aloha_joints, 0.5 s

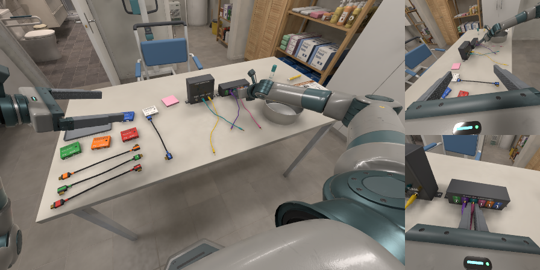R joints 56 68 -70 91 -143 33 51, 765 -545 23, 81 -5 -58, -6 -100 0, 10. L joints 45 25 -15 123 -104 87 -9, 591 64 258, 35 -82 -46, -93 -36 -6, 128. Torso joints 683. Base. Camera 128 -35 555, 60 -28 -75, -42 -91 0
[0.789, 0.433, -0.253, 2.151, -1.810, 1.519, -0.165, 1.00, 0.975, 1.181, -1.217, 1.583, -2.498, 0.583, 0.888, 0.08, 0.683, 0.000, 0.000, 0.000]

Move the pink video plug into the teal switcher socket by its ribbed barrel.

[0.790, 0.433, -0.254, 2.150, -1.810, 1.519, -0.165, 1.00, 0.986, 1.210, -1.210, 1.632, -2.480, 0.611, 0.885, 0.19, 0.683, -0.001, 0.000, -0.001]
